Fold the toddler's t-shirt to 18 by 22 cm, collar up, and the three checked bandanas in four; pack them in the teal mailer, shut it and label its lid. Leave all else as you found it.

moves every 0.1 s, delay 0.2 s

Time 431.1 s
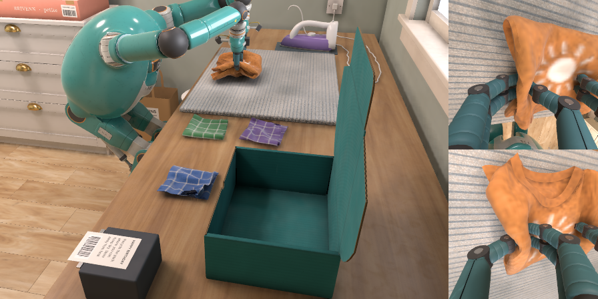C532 R511633624503595531509469594003t500492642i512512645m488513645e459590551 L516635654497596473491473404002t500510643i512491644m488490644e501595741

R501488504499500500500 L499487497501500500500
R500486503499500500500 L499487498
R500486502 L500486498501500500500
R500487502499500500500 L500486497
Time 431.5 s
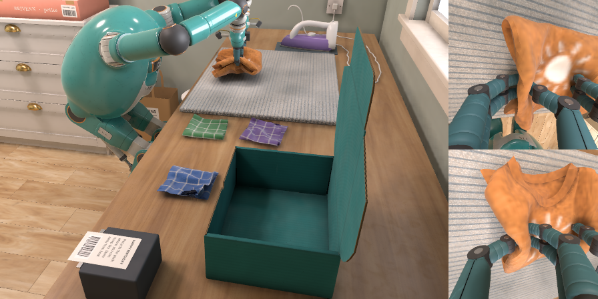C532 R512628625503595530509470595003t500492642i512512645m488513645e460587553 L516630653497597475491474404002t500510643i512491644m488490644e502593739

R501486502e500491505 L500487498
R500486502e500491505 L499487499
R500487501e500493504 L499487499501500500500
R500489500499500500500 L500488499
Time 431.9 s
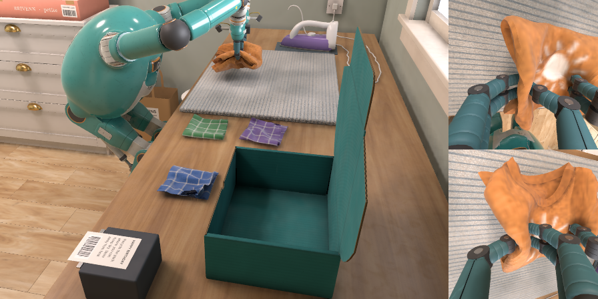C532 R512622626503596529509471595003t500492642i512512645m488513645e460584555 L515624652497597475491475404002t500510643i512491644m488490644e502590736

R500491500 L500491499
R500493501 L500494500
L500497500
hold
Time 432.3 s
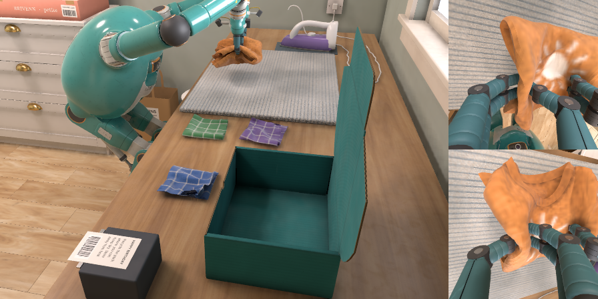C532 R512618626503596528509472596003t500492642i512512645m488513645e461582557 L515620652497597476491476403002t500510643i512491644m488490644e501588735

hold
hold
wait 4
R503495499500501500500 L503495500
R506490498 L506490499500501499500
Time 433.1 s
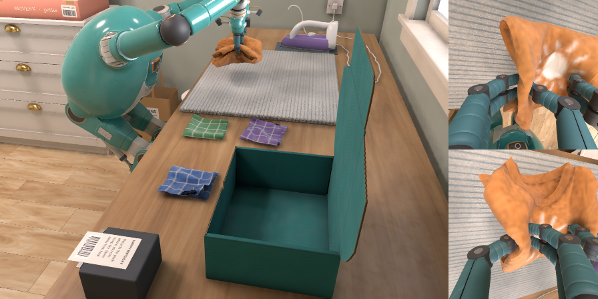C532 R512618626503596528509472596003t500492642i512512645m488513645e461582557 L515620652497597476491476403002t500510643i512491644m488490644e501588735

R509484498501501499500 L510484498500502499500
R512481498501502499500 L513481497500502499500
R515481497501502499500 L517481496500502499500
R517484496501503499500 L520483496500503499500
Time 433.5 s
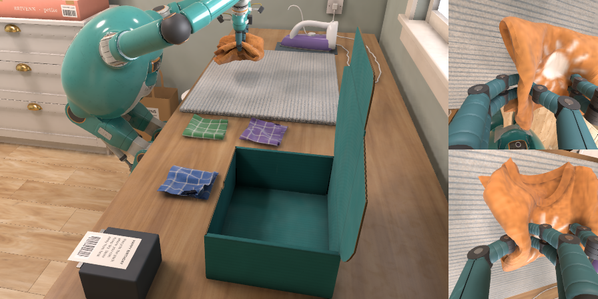C532 R515613625504596529511471595003t500492642i512512645m488513645e462580559 L519615651498597476489476404002t500510643i512491644m488490644e501586731

R519487495500503499500 L521487496500503499500
R521489495499502498500e505492514 L523489495499502498500
R523490496499502498500 L525490495499502498500
R524491495500503498500 L526492494500502499500
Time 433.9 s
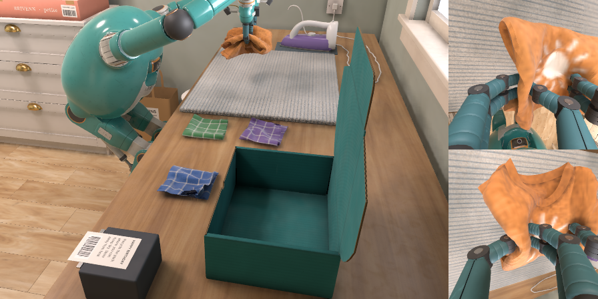C532 R522606623506595529514470594003t500492642i512512645m488513645e464578565 L527608649498597476485476404002t500509643i512491644m488490644e502583725

R524494495 L526494494500502499500
R523496495500502499500 L524496494500502498500
R519498496 L520498496
R513499497499501498500 L514499497499501499500
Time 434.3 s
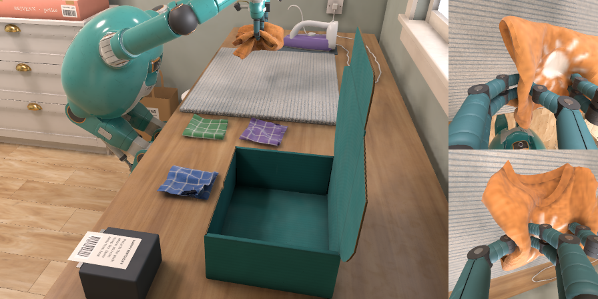C532 R533603621509595529516470594003t500492642i512512645m488513645e468577572 L539605647499597476481476405002t500509643i512491644m488490644e501581715

R507500498 L507499498
R502500500 L502499500500500499500
hold
L500500500
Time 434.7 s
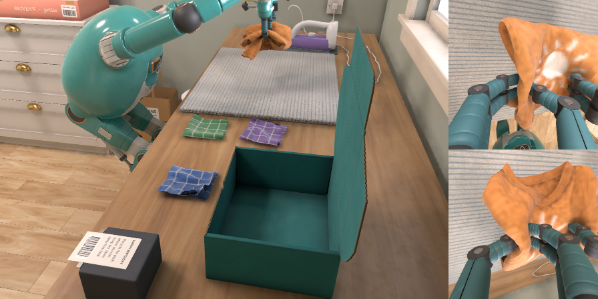C532 R537602620511595528517471594003t500492642i512512645m488513645e469577575 L544604646500597475480476405002t500509643i512491644m488490644e501581712

hold
hold
hold
hold
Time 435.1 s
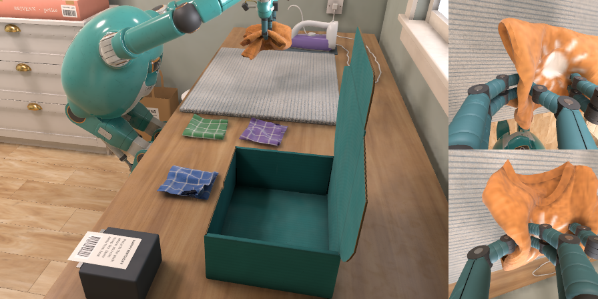C532 R537602620511595528517471594003t500492642i512512645m488513645e469577575 L544604646501597476480476405002t500509643i512491644m488490644e501581712

hold
hold
hold
hold
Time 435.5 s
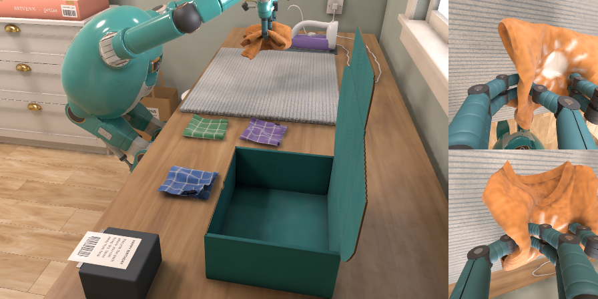C532 R537602620511595528517471594003t500492642i512512645m488513645e469577575 L544604646501597476480476405002t500509643i512491644m488490644e501581712

hold
hold
R500497500501501501500 L500497500
R500494500 L499495500500500501500
R499491501500500501500 L498491500
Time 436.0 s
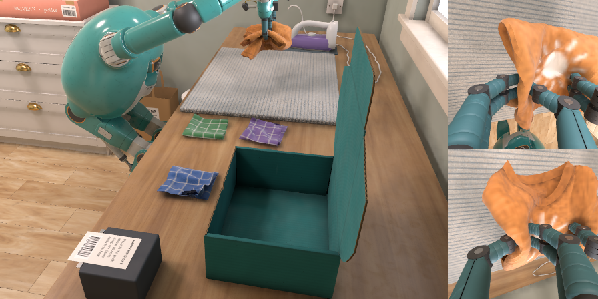C532 R537602620511595528517470594003t500492642i512512645m488513645e469577575 L544604646500597476480476405002t500509643i512491644m488490644e501581712

R498489501 L498489500500500501500
R498488501500500502500 L498487501500500502500
R498488500 L498488501
R499490500 L499491500500500501500
